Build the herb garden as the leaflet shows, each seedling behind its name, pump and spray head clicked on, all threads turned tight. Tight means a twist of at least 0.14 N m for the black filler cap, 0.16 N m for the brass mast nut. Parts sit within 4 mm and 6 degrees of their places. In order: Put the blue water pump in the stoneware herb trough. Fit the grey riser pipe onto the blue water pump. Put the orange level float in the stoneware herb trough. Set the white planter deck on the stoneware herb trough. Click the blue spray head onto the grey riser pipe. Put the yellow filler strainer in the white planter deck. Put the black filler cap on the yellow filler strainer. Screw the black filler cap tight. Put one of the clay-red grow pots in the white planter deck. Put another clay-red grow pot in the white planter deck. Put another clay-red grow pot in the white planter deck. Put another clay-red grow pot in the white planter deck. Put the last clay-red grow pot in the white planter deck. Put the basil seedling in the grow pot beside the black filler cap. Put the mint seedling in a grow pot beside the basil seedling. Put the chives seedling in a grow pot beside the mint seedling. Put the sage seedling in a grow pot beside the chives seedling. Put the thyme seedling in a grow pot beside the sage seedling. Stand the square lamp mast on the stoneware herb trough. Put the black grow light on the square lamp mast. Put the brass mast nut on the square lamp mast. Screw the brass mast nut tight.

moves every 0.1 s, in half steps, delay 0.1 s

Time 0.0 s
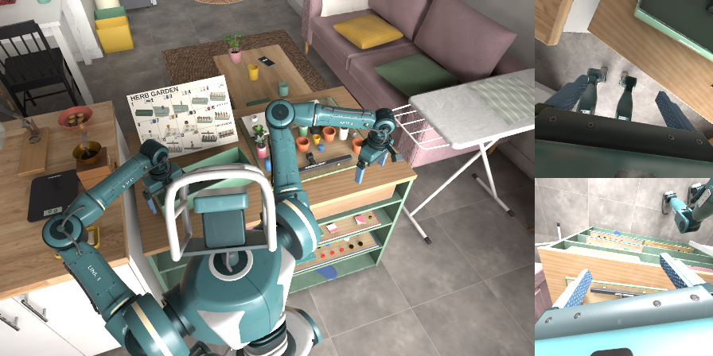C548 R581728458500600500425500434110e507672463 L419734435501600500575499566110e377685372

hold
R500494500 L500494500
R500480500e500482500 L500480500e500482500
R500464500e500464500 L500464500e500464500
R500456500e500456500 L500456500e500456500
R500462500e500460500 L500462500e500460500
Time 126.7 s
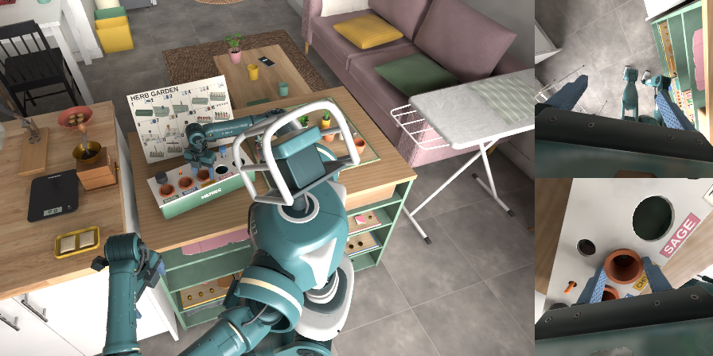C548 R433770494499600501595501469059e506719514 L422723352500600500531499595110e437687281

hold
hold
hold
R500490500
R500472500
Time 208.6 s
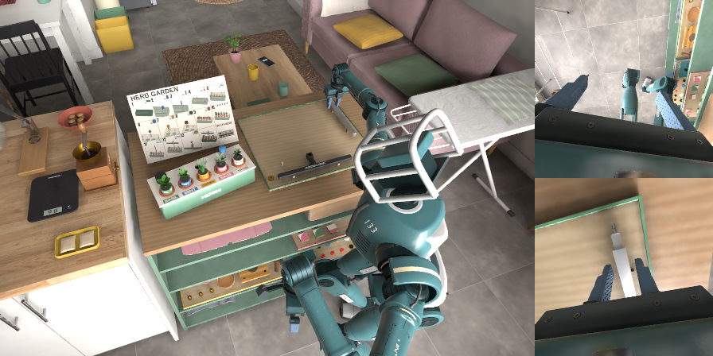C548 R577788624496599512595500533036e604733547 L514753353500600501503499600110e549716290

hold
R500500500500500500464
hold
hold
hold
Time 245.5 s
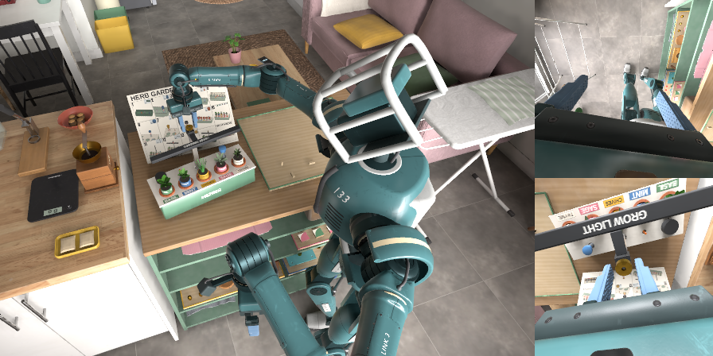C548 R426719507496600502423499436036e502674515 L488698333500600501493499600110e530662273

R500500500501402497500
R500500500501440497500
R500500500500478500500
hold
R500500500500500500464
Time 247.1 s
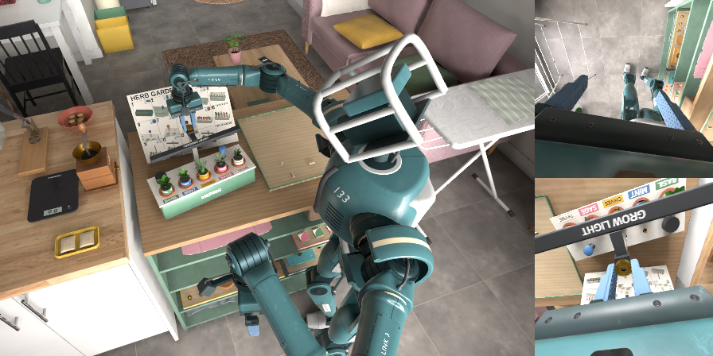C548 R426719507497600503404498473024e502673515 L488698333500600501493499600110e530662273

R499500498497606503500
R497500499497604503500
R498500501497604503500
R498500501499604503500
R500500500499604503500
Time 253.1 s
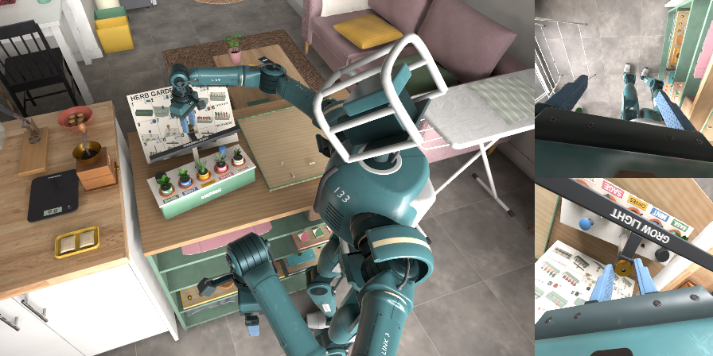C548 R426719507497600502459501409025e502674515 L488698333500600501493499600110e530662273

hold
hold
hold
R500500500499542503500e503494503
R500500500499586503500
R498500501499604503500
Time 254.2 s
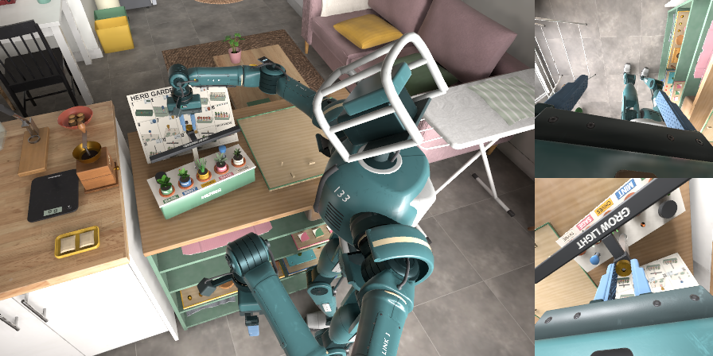C548 R426719507497600503400497493023e502674515 L488698333500600501493499600110e530661273

R498500501499604503500
R500500500499604503500
R500500500499604503500e503494501
R500500500499604503500
R500500500499604503500
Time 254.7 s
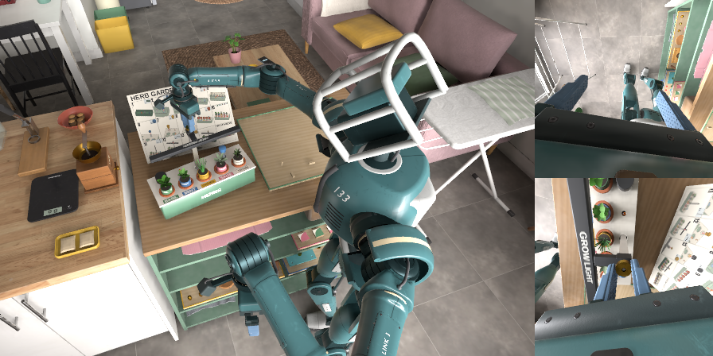C548 R426719507497600503438496578023e502674515 L488698333500600501493499600110e530662273

R500500500497604503500
R500500500496606501500
R500500500496604501500
R499500498496604501500
R499500498497604503500
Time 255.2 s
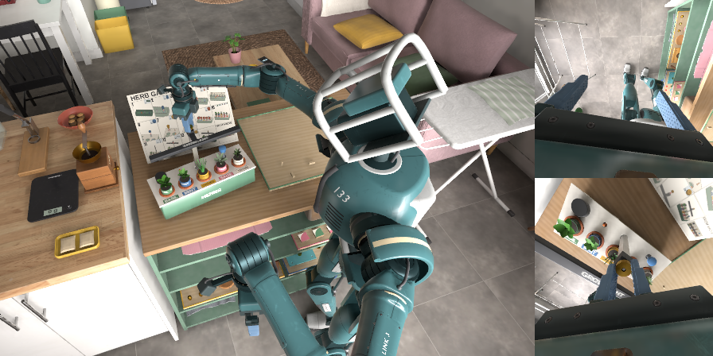C548 R426719507497600503529498596023e502674515 L488698333500600501493500600110e530662273

R500500500497606503500
R500500500496604501500
R500500500496604501500
R499500498499604503500
R500500500499604503500e503492501
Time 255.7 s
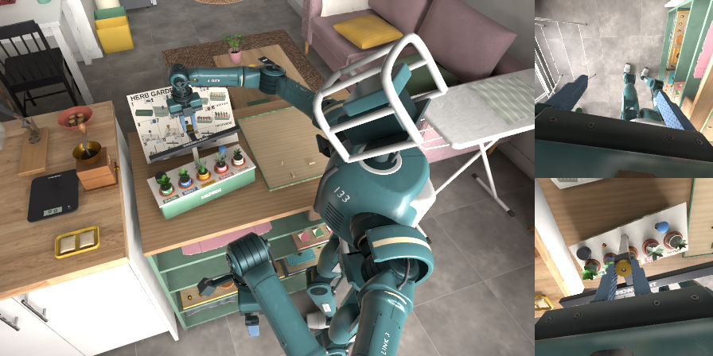C548 R426719507497600502598502521023e502675515 L488698333500600501493500600110e530662273

R498500501497604503500
R498500501497604503500
R498500501497604503500
R500500500499604503500
R500500500498598501513
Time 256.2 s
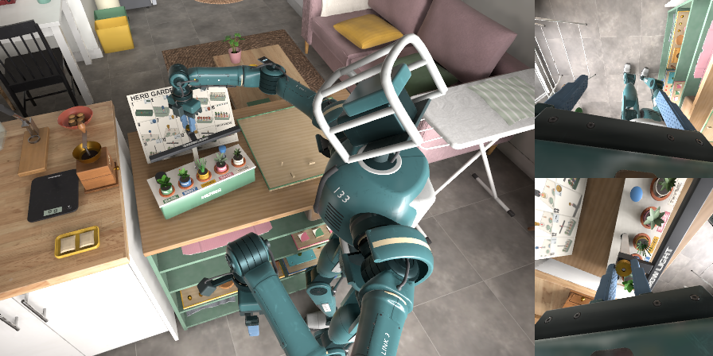C548 R426719507497600502573504432023e502674515 L488698333500600501493499600110e530662273

R500500500498562501500
hold
hold
R500500500500492500500
R500500500502458499500
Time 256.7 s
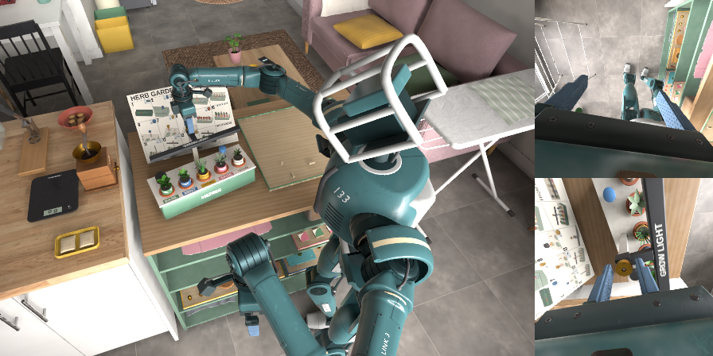C548 R426719507497600502543503410036e502674515 L488698333500600501493499600110e530662273

R500500500502418499500
R500500500502400499500
R500500500501396497500
R500500500503396497500
R499500498504396499500
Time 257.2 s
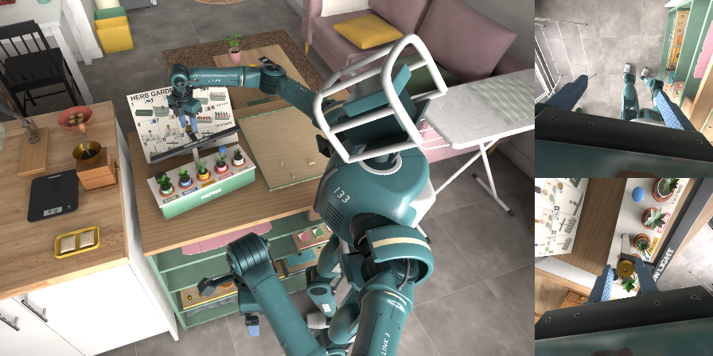C548 R426719507497600502591504458036e502674515 L488698333500600501493499600110e530662273

R500500500502396499500
R501500502502396499500
R500500500502396499500
R500500500501396497500e502492499
R500500500503394497500
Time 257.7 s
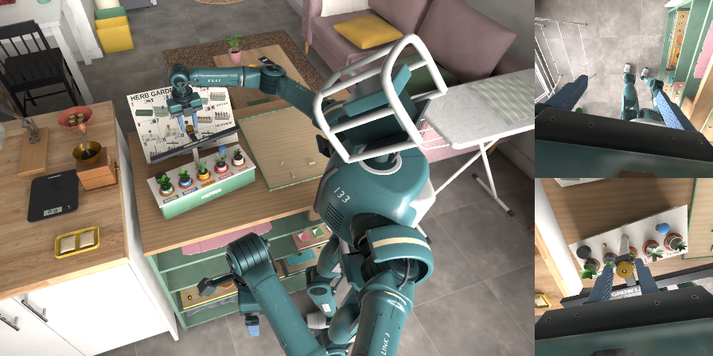C548 R426719507497600502581501559036e502674515 L488698333500600501493499600110e530662273

R500500500504394499500
R500500500502396499500
R500500500502396499500
R500500500502396499500
R500500500502396499500
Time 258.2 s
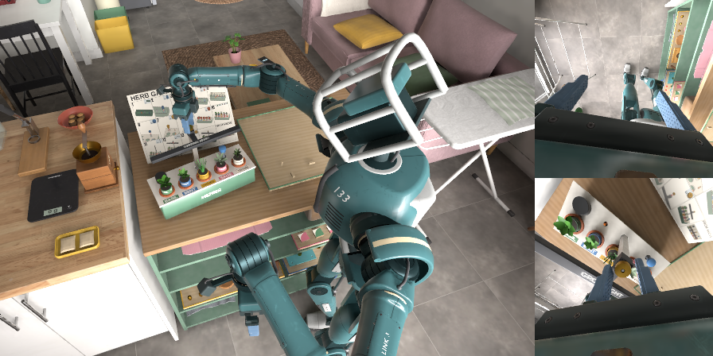C548 R426719507497600503497497600036e502674515 L488698333500600501493499600110e530662273

R500500500501396497500
R500500500503396497500
R500500500502396499500
R500500500502396499500
R500500500502396499500
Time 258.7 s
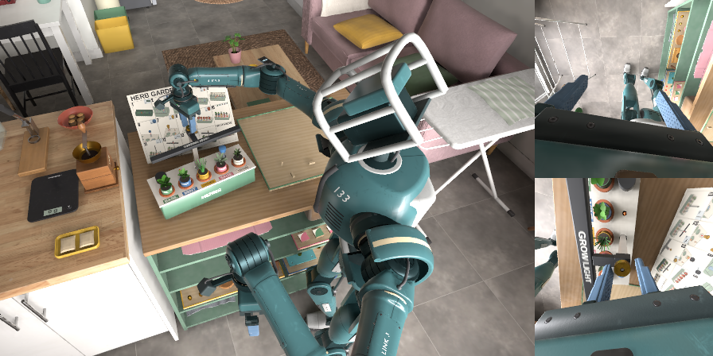C548 R426719507497600502416496554036e502674515 L488698333500600501493499600110e530662273

R499500498502396499500
R500500500501396497500e502494499
R500500500503396497500
R500500500504396499500
R500500500502396499500
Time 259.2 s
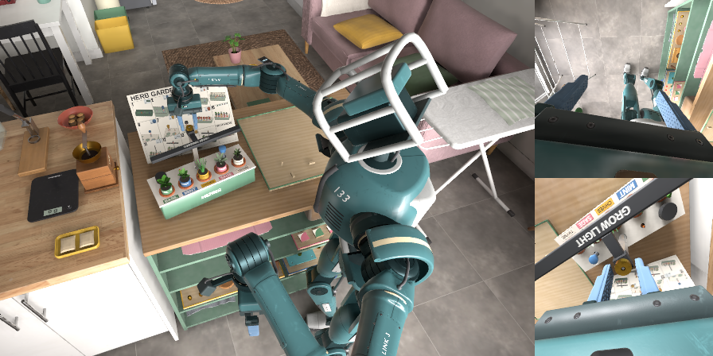C548 R426719507497600502408498461036e502673515 L488698333500600501493499600110e530661273

R500500500502396499500
R500500500502404499500
R500500500502440499500
R500500500502478499500
hold
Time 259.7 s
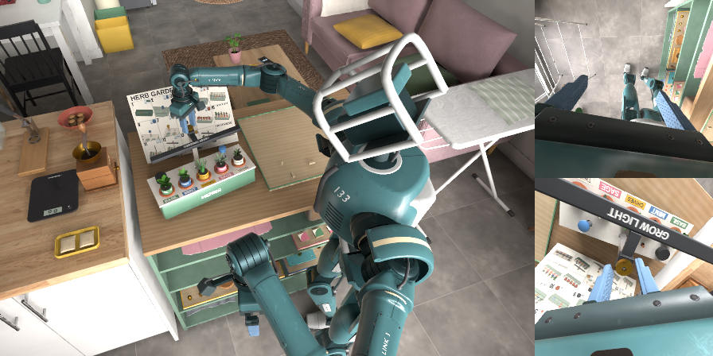C548 R426719507496600502459500409036e502674515 L488698333500600501493499600110e530661273

R500500500500500500464
hold
hold
hold
hold
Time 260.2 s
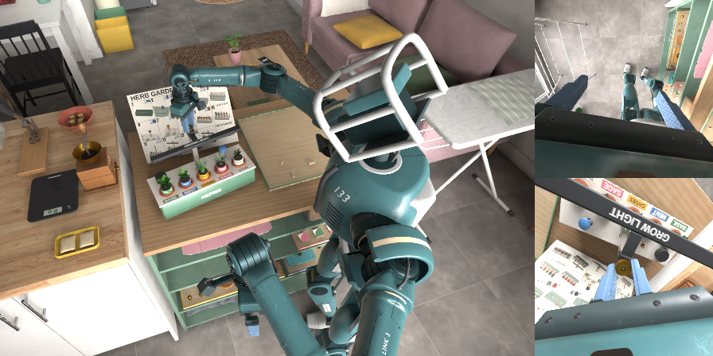C548 R426719507496600502460501408023e502674515 L488698333500600501493499600110e530661273

hold
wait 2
R500500500498542501500
R500500500498586501500
R500500500498604501500
R500500500496604501500
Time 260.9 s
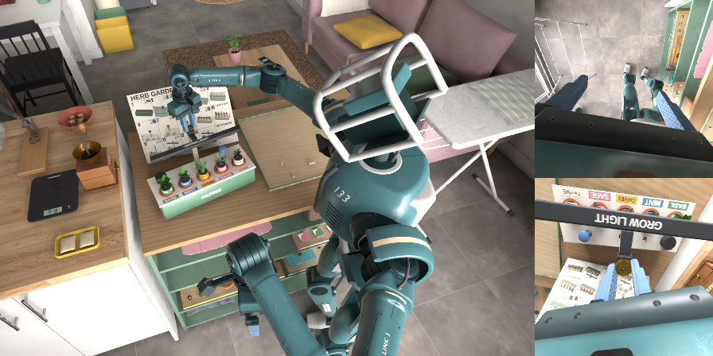C548 R426719507497600503421499439023e502674515 L488698333500600501493499600110e530661273

R499500498496604501500e502496499
R499500498496604501500
R499500498497604503500
R500500500497604503500
R498500501497604503500
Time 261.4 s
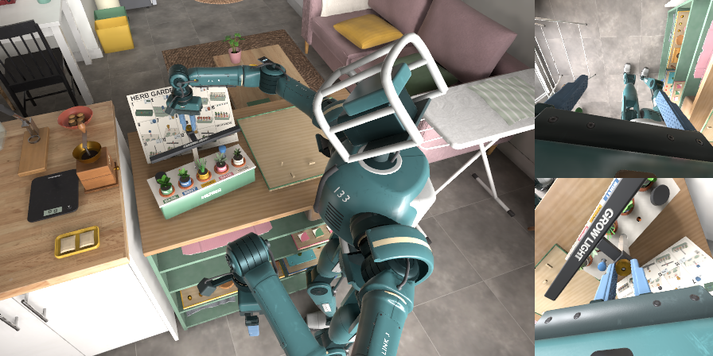C548 R426719507497600503405497531023e502674515 L488698333500600501493499600110e530662273

R498500501497604503500
R497500499499604503500
R500500500499604503500
R500498500499604503500
R500498500497604503500e505494502
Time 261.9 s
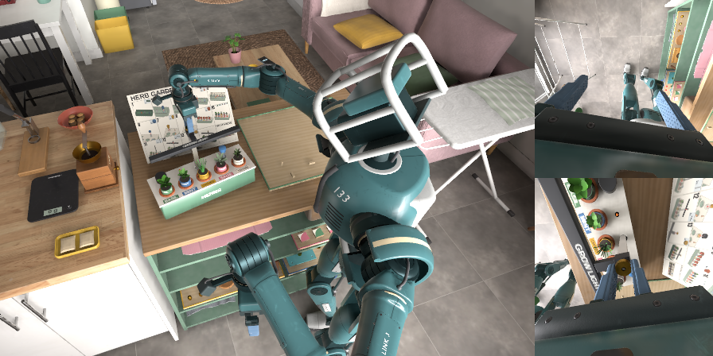C548 R426719507497600503472496596023e502674515 L488698333500600501493499600110e530662273

R500498500497604503500
R500498500497604503500
R499498498496604501500
R499498498496604501500
R499498498496602501500
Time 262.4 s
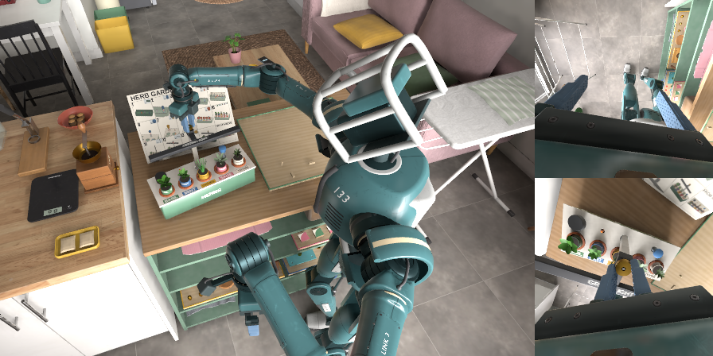C548 R426719507497600503563500578023e502674515 L488698333500600500493500600110e530662273

R500498500497604503500
R500498500497604503500
R500498500497604503500
R499498498497604503500
R499498498497604503500
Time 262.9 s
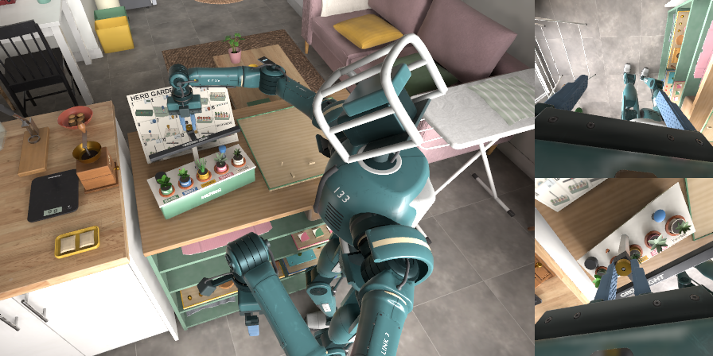C548 R426719507497600503600503493023e502675515 L488698333500600500493500600110e530662273

R499498498497604503500
R500498500499604503500e503496501
R500498500499604503500
R500498500496598501513
R500500500498562501500
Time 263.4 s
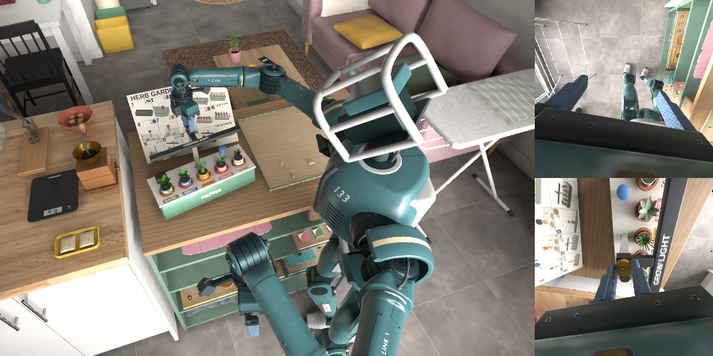C548 R426719507497600502552503415023e502674515 L488698333500600501493499600110e530661273

R500500500500522500500
R500500500
R500500500500492500500
R500500500500454500500
R500500500502412499500
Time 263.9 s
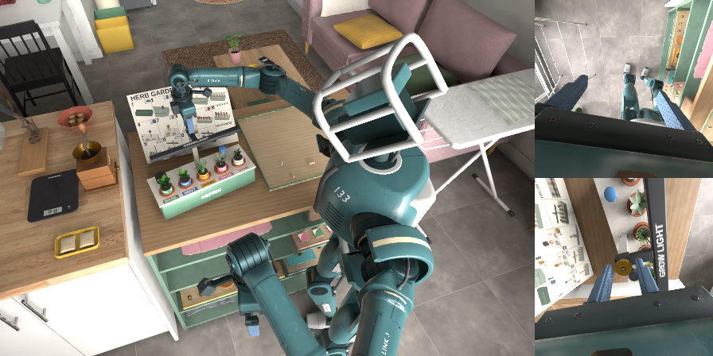C548 R426719507497600502555503417036e502675515 L488698333500600501493499600110e530662273

R500500500502392499500
R500500500502388499500
R500500500504388499500
R500500500504388499500
R500500500503390497500e499494498
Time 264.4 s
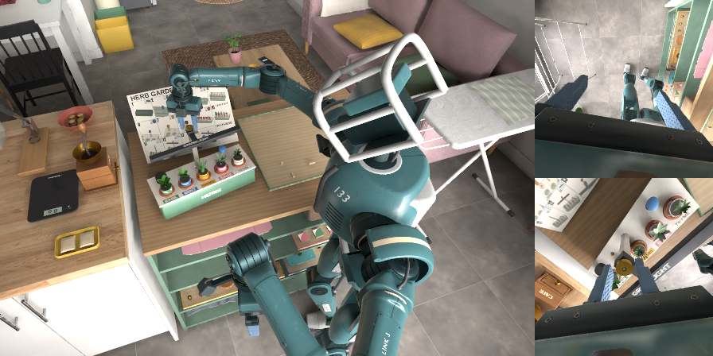C548 R426719507497600502600503504036e502675515 L488698333500600501493499600110e530661273

R500500500501390497500
R500500500502390499500
R500502500502388499500
R500500500504388499500
R500500500504390499500
